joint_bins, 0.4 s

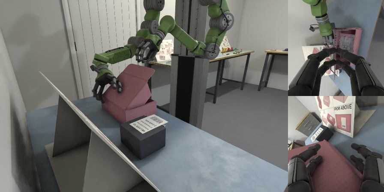R joints -2 17 26 40 80 -71 66, 673 17 907, 41 77 -48, 57 -63 -53, 79, tips 18 -47 147, 18 47 147, -18 47 147, -18 -47 147. L joints -34 -32 41 117 12 -97 49, 466 33 1040, 73 -13 -67, -66 11 -74, 0, tips 18 6 146, 18 -7 146, -18 -6 146, -18 7 146. Torso joints 774. Base. Camera 1073 624 1169, -68 -64 -36, -68 73 -2

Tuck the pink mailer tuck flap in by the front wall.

128 128 128 128 128 128 128 159 128 128 128 128 128 128 128 128 128 128 129 128 133 136 122 117 126 140 121 0 128 128 128 128 128 128 128 128 128 128 128 128 128 128 128 128
